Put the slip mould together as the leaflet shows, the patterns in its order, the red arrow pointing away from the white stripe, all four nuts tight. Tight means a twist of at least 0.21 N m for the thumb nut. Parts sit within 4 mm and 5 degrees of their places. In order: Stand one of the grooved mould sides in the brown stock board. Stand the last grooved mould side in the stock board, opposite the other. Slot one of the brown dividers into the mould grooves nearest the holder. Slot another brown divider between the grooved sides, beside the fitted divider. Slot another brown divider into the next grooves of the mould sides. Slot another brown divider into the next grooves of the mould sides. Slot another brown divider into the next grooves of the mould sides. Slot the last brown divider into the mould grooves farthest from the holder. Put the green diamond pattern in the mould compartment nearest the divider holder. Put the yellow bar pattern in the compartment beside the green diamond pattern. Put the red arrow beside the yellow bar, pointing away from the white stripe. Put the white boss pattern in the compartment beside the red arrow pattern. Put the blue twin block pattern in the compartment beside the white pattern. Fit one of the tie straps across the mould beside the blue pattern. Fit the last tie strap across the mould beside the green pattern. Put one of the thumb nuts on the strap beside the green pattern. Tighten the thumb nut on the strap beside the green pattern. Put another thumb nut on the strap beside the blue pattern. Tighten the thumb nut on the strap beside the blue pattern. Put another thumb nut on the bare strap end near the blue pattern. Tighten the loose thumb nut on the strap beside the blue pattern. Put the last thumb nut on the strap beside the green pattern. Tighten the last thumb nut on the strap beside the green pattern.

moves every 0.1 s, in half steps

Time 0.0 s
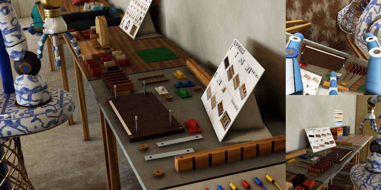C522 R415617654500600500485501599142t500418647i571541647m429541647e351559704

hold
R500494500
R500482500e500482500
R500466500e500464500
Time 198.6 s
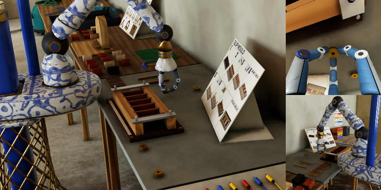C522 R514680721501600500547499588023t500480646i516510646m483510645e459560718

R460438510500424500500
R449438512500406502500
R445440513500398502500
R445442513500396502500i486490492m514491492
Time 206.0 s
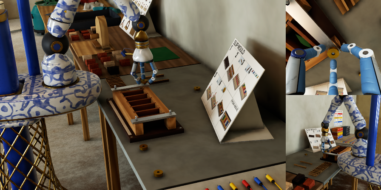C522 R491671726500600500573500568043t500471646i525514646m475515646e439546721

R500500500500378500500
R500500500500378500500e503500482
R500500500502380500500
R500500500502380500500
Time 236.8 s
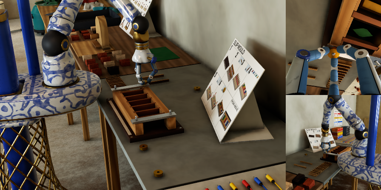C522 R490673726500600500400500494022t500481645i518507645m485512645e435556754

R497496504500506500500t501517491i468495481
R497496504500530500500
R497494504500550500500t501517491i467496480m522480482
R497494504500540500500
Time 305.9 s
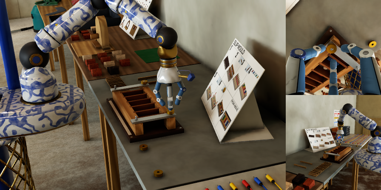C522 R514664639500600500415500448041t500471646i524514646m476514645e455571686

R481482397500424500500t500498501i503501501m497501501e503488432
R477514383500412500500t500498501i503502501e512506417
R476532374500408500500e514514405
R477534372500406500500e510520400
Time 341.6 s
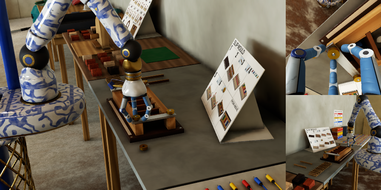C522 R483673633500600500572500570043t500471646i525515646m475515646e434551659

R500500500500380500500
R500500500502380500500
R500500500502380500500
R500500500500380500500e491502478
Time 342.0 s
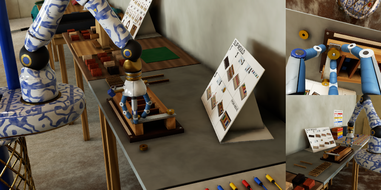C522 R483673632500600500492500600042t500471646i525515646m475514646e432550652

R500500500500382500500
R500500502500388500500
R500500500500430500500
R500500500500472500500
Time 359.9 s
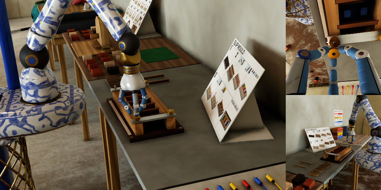C522 R482666631501600499596498473023t500481646i518510646m483509646e432548667

R472494593502396502500i488493494
R474496593500396502500
R474496595500396502500
R474494595502396502500t500508497m511495495
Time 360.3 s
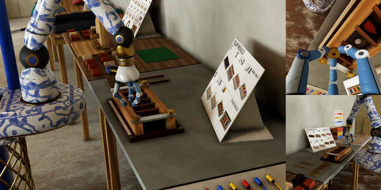C522 R477665648501600499592499539023t500481646i518510646m483509646e422543670

R474494593502396502500
R475494591500398502500
R474494593500398502500
R474494593502396502500
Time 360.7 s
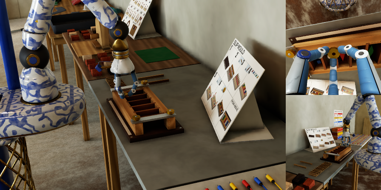C522 R471663671501600499531501595023t500481646i518510646m484509646e415541672

R474494593502396502500i489494495m510495496
R472496593502396500500t500508497
R474496593502396500500
R475494591502398502500t500507497i490494495m510496495
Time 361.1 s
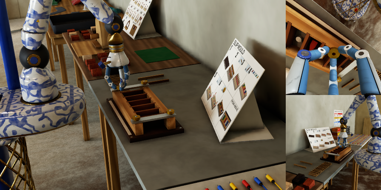C522 R466663688501600499465501594024t500481646i518510646m483509646e412540675

R475494591502398502500
R475496591502398502500t500506497i491495496m509497496
R475498587502404500500
R479502576502416500500i490495495m508496496
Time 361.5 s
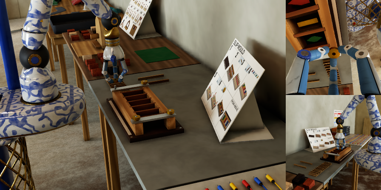C522 R460662710501600499407501537024t500481646i518510646m484510646e413540679

R486516548502446500500t500507497i489494495m510495496
R494528523502474500500t500508497i488493494m511495495
R499524506i487493494
R500508500500498500500
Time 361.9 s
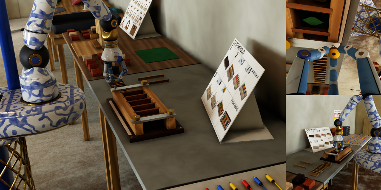C522 R459666717500600500401500511023t500481646i518510646m483509646e417542682

hold
R500498500i488494494
R502502500
R503512505
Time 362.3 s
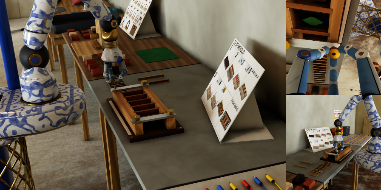C522 R459666716500600499401500511023t500481646i518510646m483509646e417542682

R503522509500500502500t500507497i489494495m510496496
R503526507
R500526500e518510515
R498516498e508506512
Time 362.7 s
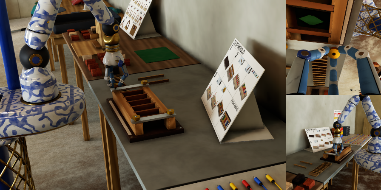C522 R459671718499600499401499511024t500481646i518510646m483510646e422545684

Rt500504499i493496497m507497497e501502504
R500504500t500505498i491495496m508497497
Rt500506498i489494495m509496496
R500504500500504500500t500509496i486492493m512494494
R500504500500516500500t500514494i480489489m518491490
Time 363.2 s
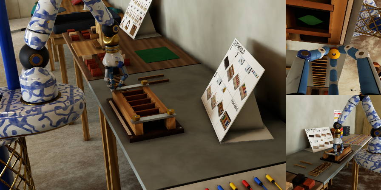C522 R459672718500600499401500512023t500481646i518510646m484509646e422545685

R500502500500534500500t500514493i479489488m518491490
R500500498500570500500t500515493i478489488m519490490
R498500498500602498500
R498498500500618498500i478488487m519490489
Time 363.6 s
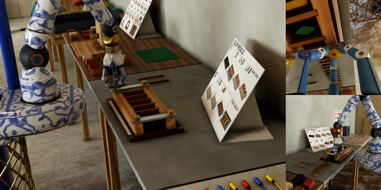C522 R459672717500600500417500556022t500482646i518510646m484509645e420544686

R498498500500622498500
R498498500500622500500
R498498500500620500500t500514493i479489488m519492490
R498498502500620500500
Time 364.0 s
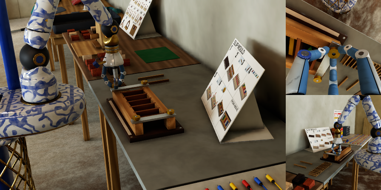C522 R459672717500600500490500599022t500481646i518510645m484509645e418544690

R500498502500620500500e484500524
R500498502500620500500
R500498502500620500500
R500498502500620500500
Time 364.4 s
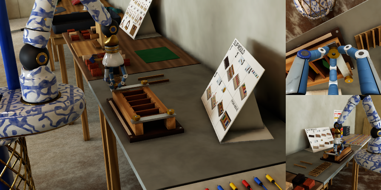C522 R459672717500600500570500571022t500481646i518509645m484509645e415544694

R500498502500620500500
R500498502500620498500
R502498502500622498500
R502498502500622500500
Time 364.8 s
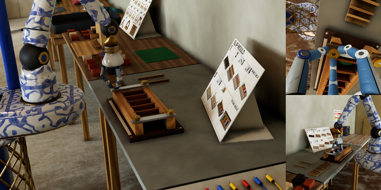C522 R458672717500600500600500491022t500481646i518509645m484509646e412545698

R502498502500620500500
R502498502500620500500e481506529
R504498503500620498500
R504498503500620498500
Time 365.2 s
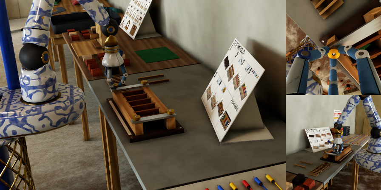C522 R458672717500600500557500418023t500481646i517510645m484509646e409546704

R504498501500620500500
R504498501500620500500i481489489
R504498501500620500500
R502498500500620498500
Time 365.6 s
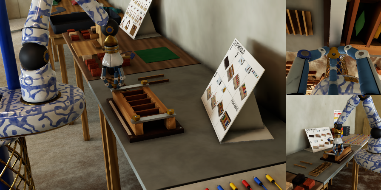C522 R458672718500600501473501404023t500481646i518510645m484509646e405548710

R502498500498612500500
R502498498498572500500
R502498498500528500500
hold
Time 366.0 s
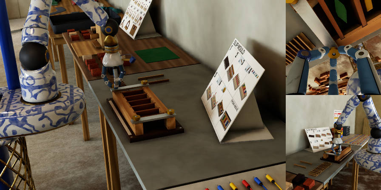C522 R458672718500600500427500431023t500481646i518510646m484509646e402550714

hold
Rt500507497i489494495m510496495
R502498498500496500500t500499500i499500500m501500500
R502498498500488500500i501500500m499500500
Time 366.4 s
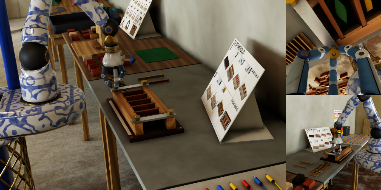C522 R459672718500600501428500430025t500480646i518511646m482510646e402550714

R502498498500474500500t500499500i501500500m499501500
R500500500500436500500t500498500i502500500e506494487
R500500500500400500500t500497500i502501500m499502500
R500500500500382500500t500493500i507504500m495505499
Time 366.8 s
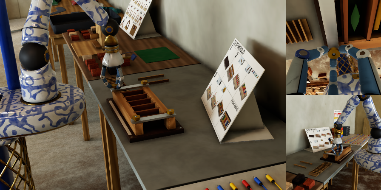C522 R459672718500600500473500404030t500477646i521512646m480511647e404549711

R500500500500378500500t500493500i507504500m494504500
R498500500500378500500i504503500
R498498500500378500500i501501500
R500498500502378500500
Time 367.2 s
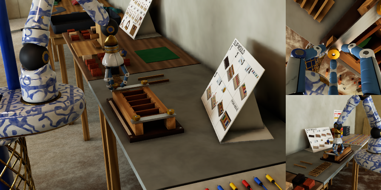C522 R459672718500600500558500419043t500471646i526515646m475515646e408546704

R500500500502378500500
R500500500500378500500
R500498500500378500500
R500498498500378502500
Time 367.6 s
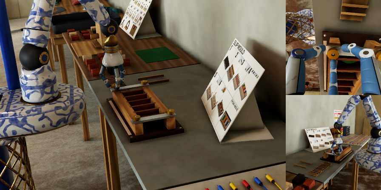C522 R459672718500600500600500495043t500471646i526515646m475515646e412545698

R500500498500378502500
R500500500500380500500
R500500500500380500500
R500500500500378500500e510498488
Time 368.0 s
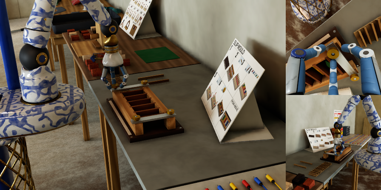C522 R459672717500600500567500574043t500471646i526515646m475515646e415544694

R500500500500378502500
R500500500500378502500
R500500498500378500500
R500500498502378500500
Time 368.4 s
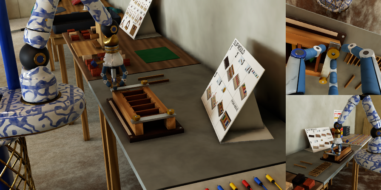C522 R459672717500600500484500599043t500471646i526515646m475515646e417544690

R500500500500380500500
R500500500500378500500
R500500500500378500500
R500498500500378500500
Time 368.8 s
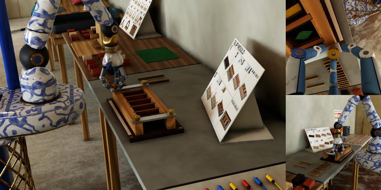C522 R459672717500600500420500559043t500471646i526515646m475515646e420544686

R500498500500378500500e509502485
R500500500500380502500
R500500500500388502500
R500500500502428500500
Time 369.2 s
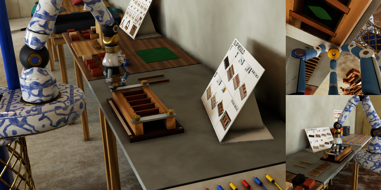C522 R459672718500600500405500470043t500471646i526515646m475515646e423545683

R500500498502472500500
hold
R500500500
Rt500502500i498499500m502499500
Rt500507500i493496500m507496500
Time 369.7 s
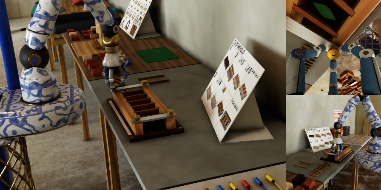C522 R459672717500600500406500465042t500471646i525515646m475515647e423545682

R500498500500502500500t500508500i493496500m507496500
R500498500500504500500t500505498i492496497m508495497
R500500500500506500500t500500501i499500500m501499500
R500500500500510500500t500503501i501501501m500500501
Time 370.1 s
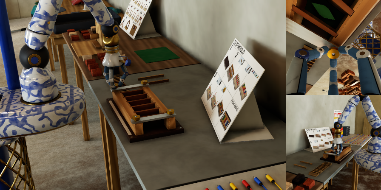C522 R459672717500600500405500468028t500478645i519511645m482511646e423545682

R500500500500520500500t500502501i502501501m498501501
R500500500500556498500t500502499i497498499m503498499
R500500500498592500500t500511495i485491493m516491492
R500498500498610500500t500519490i475486486m525486485
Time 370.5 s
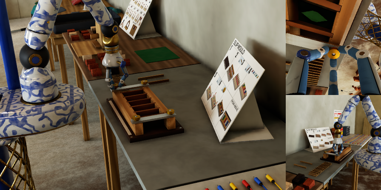C522 R459672717500600500400500506025t500480646i518510646m483510646e422545684

R500498500500614500500t500521489i474486484m526485484
R498498500500616500500i475486485m524486485
R498498500500614500500t500519490i476487485m522488486
R498498500500614500500t500518491i477487486m522489487
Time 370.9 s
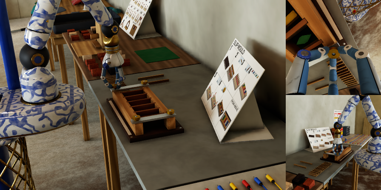C522 R459672717500600500438500578022t500481646i517510645m484508645e420544687

R498498500500614500500t500517491i478488487m521489487e484500524
R498498500498614500500
R498498502498614500500i479488487m520489488
R498498502500614500500
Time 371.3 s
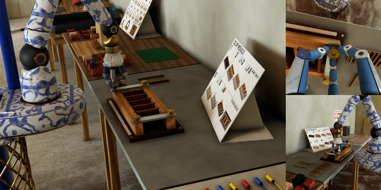C522 R459672717500600500516500599022t500481646i517510645m484508645e417544692

R498498502500614500500
R500498502500614500500
R500498502500614500500
R500498502500614500500
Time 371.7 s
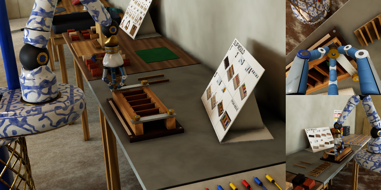C522 R459672717500600500584500555022t500481646i517510645m483508645e414544695

R499498504500614500500
R499498504500614500500
R500498502500614498500
R502498502500614498500i480487488m522491488e479504527
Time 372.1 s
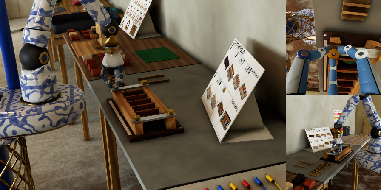C522 R458672717500600500597500474022t500481646i517510645m483508646e412545699

R502498502500614500500
R501498504500614500500
R502498502500614500500
R502498502500614500500
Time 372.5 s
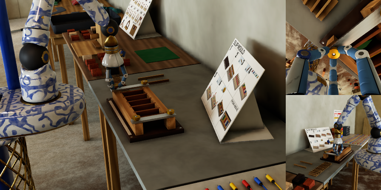C522 R458672717500600500546501411022t500481645i518510645m484509646e408546705

R502498502500614500500
R502498502498614500500t500516492i479486487m521489488
R502498502498616500500
R502498500500614498500
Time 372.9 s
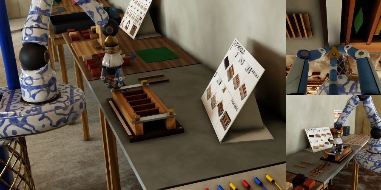C522 R458672718499600500465500406022t500482645i518509646m484509646e404549711

R502498500500606498500
R502498500500568500500i479487487m519489488
hold
R502498500500504500500i478488487m518489489
